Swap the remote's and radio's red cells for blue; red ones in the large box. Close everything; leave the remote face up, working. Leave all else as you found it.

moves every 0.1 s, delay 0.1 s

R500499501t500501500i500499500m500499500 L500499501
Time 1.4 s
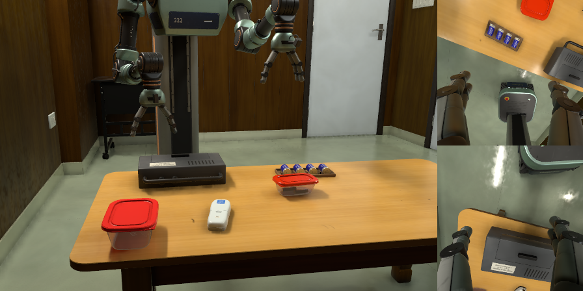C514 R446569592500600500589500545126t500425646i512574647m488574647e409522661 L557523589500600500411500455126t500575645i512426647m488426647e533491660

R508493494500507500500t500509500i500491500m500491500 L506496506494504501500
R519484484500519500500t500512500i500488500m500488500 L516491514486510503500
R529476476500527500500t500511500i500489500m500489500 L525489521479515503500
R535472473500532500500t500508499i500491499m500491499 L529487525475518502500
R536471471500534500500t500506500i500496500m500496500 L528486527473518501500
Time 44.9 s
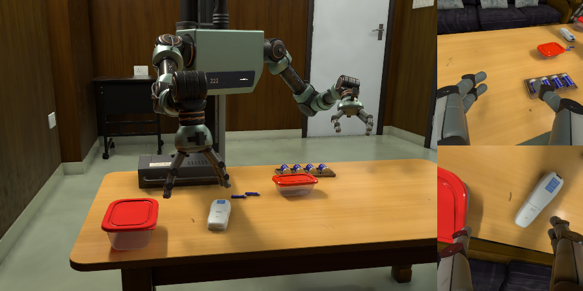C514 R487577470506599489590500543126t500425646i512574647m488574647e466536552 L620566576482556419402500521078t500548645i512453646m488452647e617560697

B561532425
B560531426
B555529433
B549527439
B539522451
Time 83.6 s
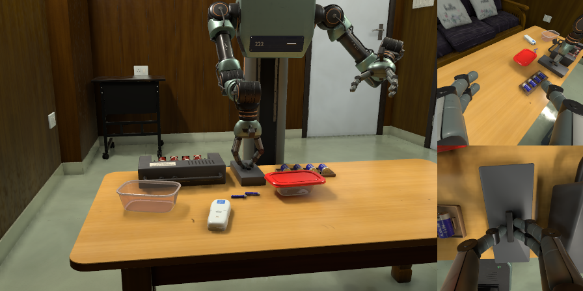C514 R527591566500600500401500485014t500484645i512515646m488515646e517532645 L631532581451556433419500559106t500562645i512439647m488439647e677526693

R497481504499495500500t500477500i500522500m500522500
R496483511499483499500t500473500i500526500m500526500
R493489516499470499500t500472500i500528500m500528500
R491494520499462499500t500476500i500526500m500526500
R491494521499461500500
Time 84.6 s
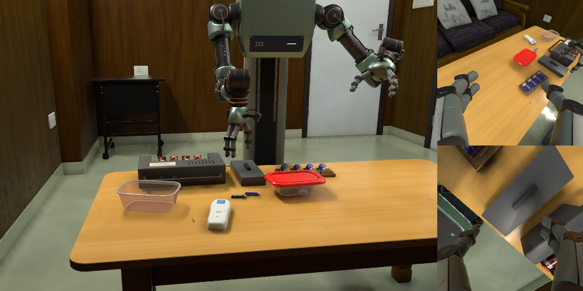C514 R520582581503600497458499409105t500438646i512560647m488561647e512541661 L631532581451556433419500559106t500562645i512439647m488439647e677526693

R491495521498461500500
R491494521498462500500
R490494521497461501500
R490494522497460501500
R491495522497460501500
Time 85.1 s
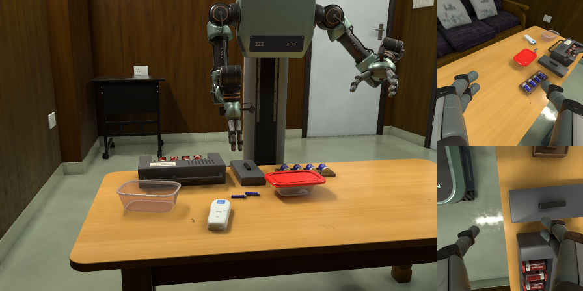C514 R516579592505600495526494404106t500438646i512560647m488561647e507545672 L631532581451556433419500559106t500562645i512439647m488439647e677526693

R491495521497461500500
R491495521497461501500
R490494521497461501500
R491494521496461501500
R490494521496461501500
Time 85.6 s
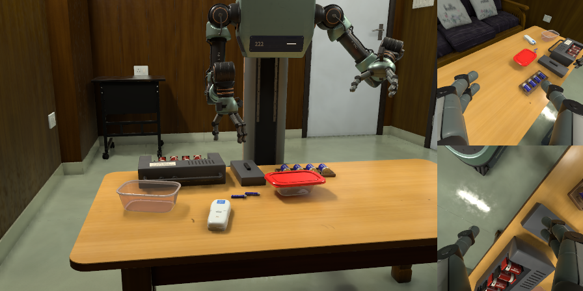C514 R511577603507600494582490443106t500438646i512560647m488561647e499546681 L631532581451556433419500559106t500562645i512439647m488439647e677526693

R491495522496461501500
R491495521496461502500
R492495520496464502500
R494496513497477501500
R497498505499491500500
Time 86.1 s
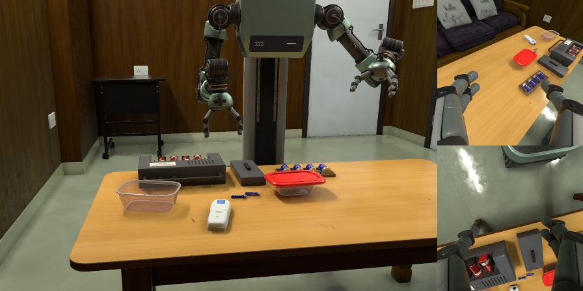C514 R507574613509599492599491506106t500438646i512560647m488561647e489546691 L631532581451556433419500559106t500562645i512439647m488439647e677526693

hold
hold
hold
B504494501
B511485503
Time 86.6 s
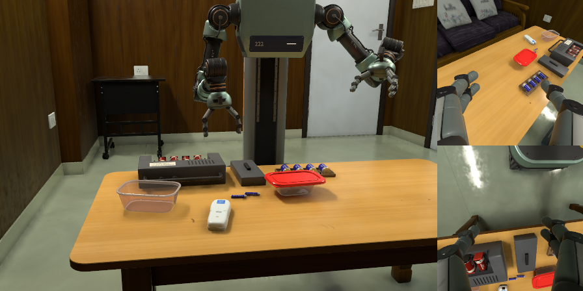C514 R507574613510599492599491510106t500438646i512560647m488561647e488545690 L631532581451556433419500559106t500562645i512439647m488439647e676526693

B520474505
B527464507
B533455508
B536450510
B540446511
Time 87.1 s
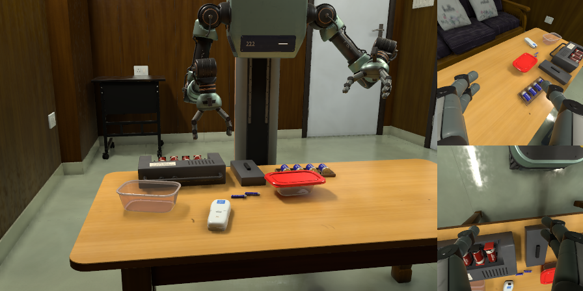C514 R493574599510599492599491512106t500438646i512560647m488561647e471545673 L618532570453556432418500557106t500562645i512439647m488439647e659526680

B540446510
B539448510
B535452509
B530459508
B524468506
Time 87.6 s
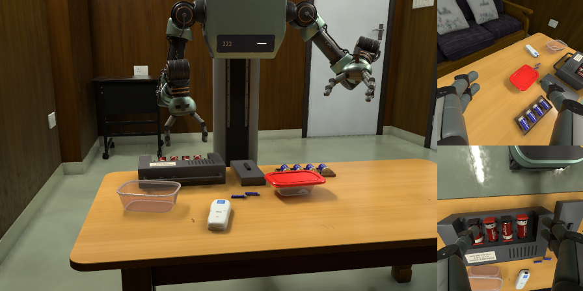C514 R472574575510599493598491515106t500438646i512560647m488561647e448545649 L598532550455556431416500554106t500562645i512439647m488439647e636526663

B517478505
B509488502
hold
R501498502
hold
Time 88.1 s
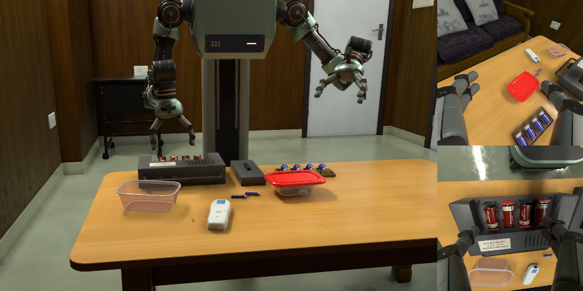C514 R466574568510599493598491516106t500438646i512560647m488561647e443545644 L592532544456556430415500553106t500562645i512439647m488439647e631526659

hold
hold
hold
hold
R500517499505500500500
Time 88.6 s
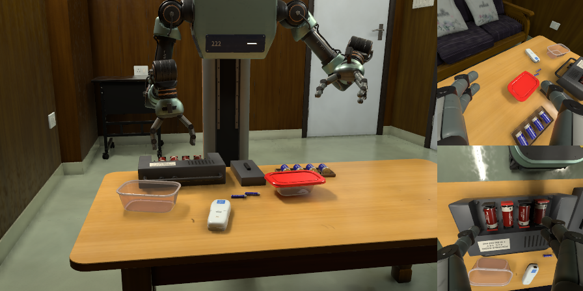C514 R467574568510599493598491516106t500438646i512560647m488561647e443545644 L593532544456556430415500553106t500562645i512439647m488439647e631526659

R500533498509500501500
R500532498507500501500
R500520500
R499512501500500500500
R499510501
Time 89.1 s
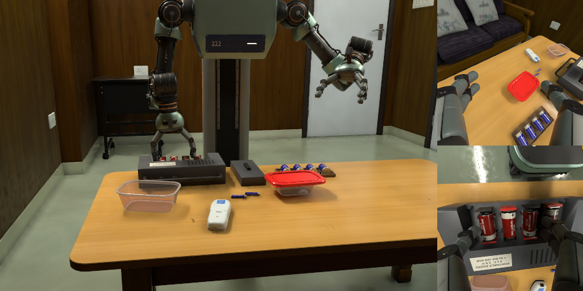C514 R467586567509600501598491516106t500438646i512560647m488561647e447546642 L593532544456556430415500553106t500562645i512439647m488439647e631526659

R500506500
R500502501
hold
hold
hold
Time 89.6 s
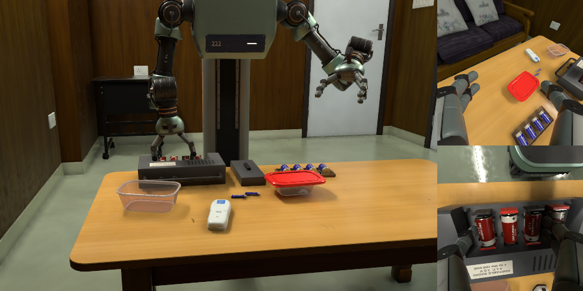C514 R467588567510600501598490516106t500438646i512560647m488561646e447546643 L593532544456556430415500553106t500562645i512439647m488439647e631526659

hold
Rt500506499i500496499
hold
Rt500501500i500496500
Rt500501501i500499501m500497501
Rt500506501i500496501m500493501
Rt500512501i500492501m500490501
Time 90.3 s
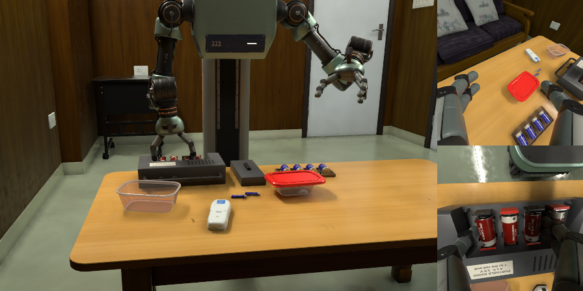C514 R466588567510600501598490516103t500439645i512558647m488561647e447546643 L593532544456556430415500553106t500562645i512439647m488439647e631526659

Rt500515501i500489501m500488501
Ri500490501m500487501
Rt500515501i500490501m500487502
Rt500515501i500488501m500491501
hold
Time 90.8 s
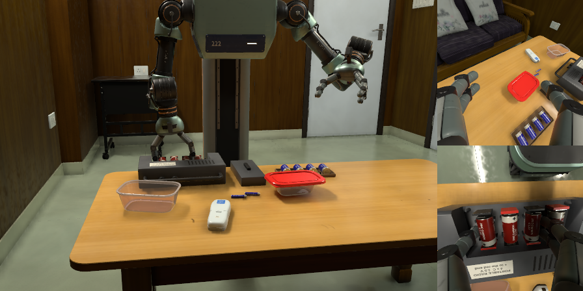C514 R466588567510600501598490516098t500441646i512557647m488557647e447546643 L593532544456556430415500553106t500562645i512439647m488439647e631526659

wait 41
R500499500499500502500
R501498500499500505500
R501497500499500506500t500515501
R501497500499500506500
R500497500499500506500m500492501
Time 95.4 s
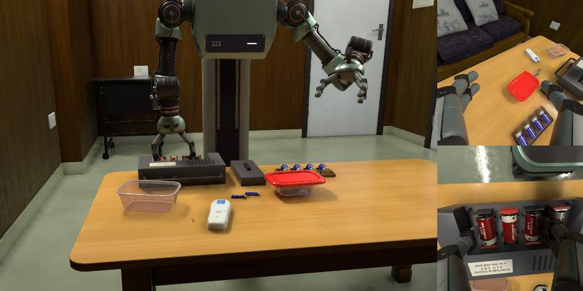C514 R467587567504600501599496516098t500442646i512556647m488557647e452547643 L593532544456556430415500553106t500562645i512439647m488439647e631526659

R500497500499500506500
R500498500
Ri500488501m500491501
hold
Ri500488501
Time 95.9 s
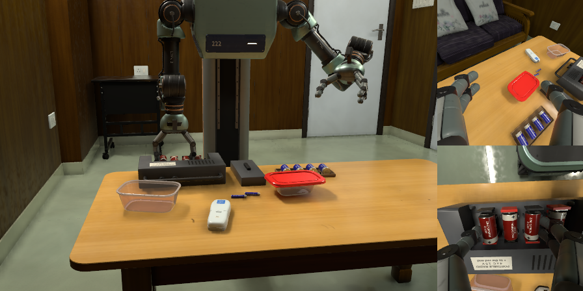C514 R467586567498600500599502516095t500444646i512556647m488556647e457547644 L593532544456556430415500553106t500562645i512439647m488439647e631526659

R500500500
hold
R499500500
hold
hold
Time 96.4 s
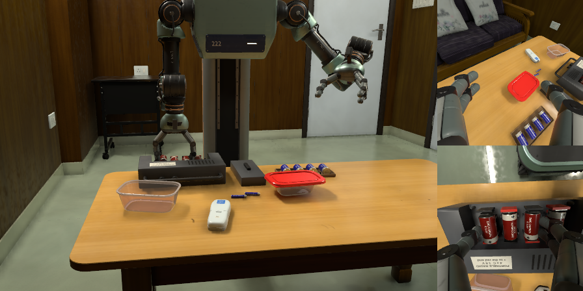C514 R467586567497600500599503516094t500445646i512556647m488556647e457547643 L593532544456556430415500553106t500562645i512439647m488439647e631526659

Rt500514500i500486500m500490500
Rt500509500i500491500m500493500
Rt500502500i500498500m500499500
Rt500498500i500502500m500502500
Rt500497500i500503500m500503500
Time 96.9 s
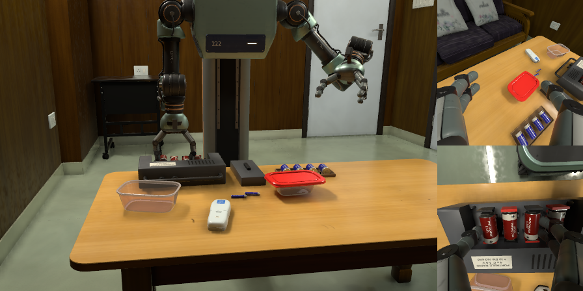C514 R467586567498600500599503516095t500444645i512556646m488556647e457547643 L593532544456556430415500553106t500562645i512439647m488439647e631526659

R500501501t500497501i500503501m500503501
hold
Rt500499500
Ri500499500m500500499
hold
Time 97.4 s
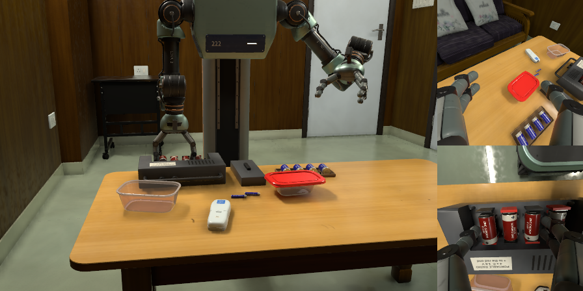C514 R467586567498600500599502516102t500440646i512560647m488559647e457547644 L593532544456556430415500553106t500562645i512439647m488439647e631526659

R499498500
R499494500
R499487500t500499500
R500483500i500501500
R500487501
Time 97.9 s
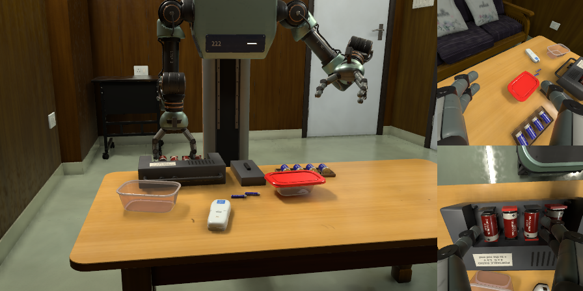C514 R467582567498600500599502516102t500440646i512559647m488559646e457547643 L593532544456556430415500553106t500562645i512439647m488439647e631526659

Rt500499500m500501501
hold
Ri500501499m500501500
R498499500t500506500i500496500m500494500
R494498499500500497500t500512500i500489500m500489500
R490496498500500495500i500489500m500489500
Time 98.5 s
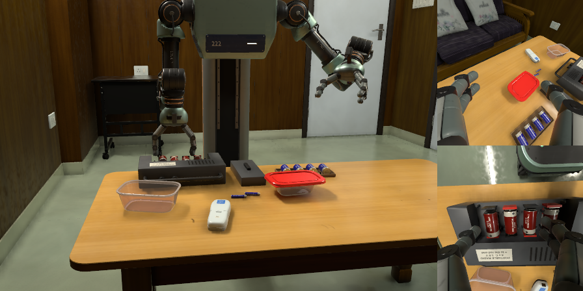C514 R466581567499600500599501516094t500444646i512556647m488555647e455547642 L593532544456556430415500553106t500562645i512439647m488439647e631526659

R487496498501500494500t500508500i500489500m500489500
R487496498501500494500t500504500i500489500m500489500
R487496499501500494500t500504500i500489500m500489500
R487495499501500494500t500505500i500489500m500488500
R488496499501500494500t500507500i500488500m500488500
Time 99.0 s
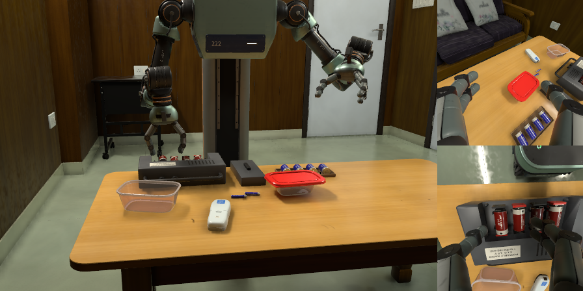C514 R460579566509600501598491516068t500454646i512539647m488539647e436543639 L593532544456556430415500553106t500562645i512439647m488439647e631526659

R490499499501500495500t500508500i500488500m500488500
R493504500t500510500i500488500m500488500
R497506500t500512500i500494500m500494500
R499504500t500512500i500494500m500494500
Ri500499500m500499500
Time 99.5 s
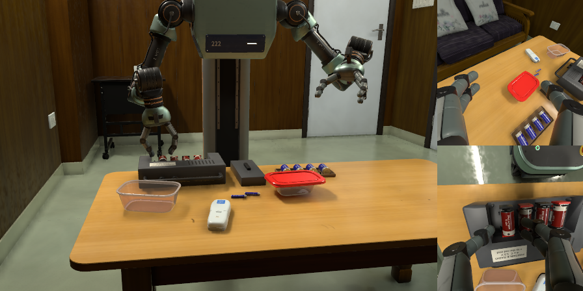C514 R457580566513599502598486515040t500469646i512526647m488525647e429541639 L593532544456556430415500553106t500562645i512439647m488439647e631526659

Rt500503499i500494499m500494499
Rt500505500i500498500m500499500
Rt500505499i500496499m500496499
Rt500501500i500501500m500501500
Rt500501500i500501500
